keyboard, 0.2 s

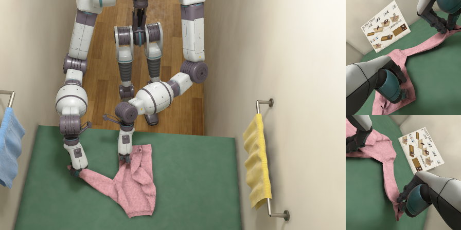R -294 1508 463, -32 93 -19, 50 -1 -87, 0, tips 21 43 152, 35 56 153, 6 57 153. L -73 1562 574, 0 100 -1, -13 1 99, 21, tips 22 -38 153, 30 -79 154, 6 -81 154. Base. Camera 2385, 10 88 46, 99 -11 0

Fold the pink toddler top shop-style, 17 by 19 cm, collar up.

R> d1 r2 s2 L> thumb -1 1 0 middle 0 2 1
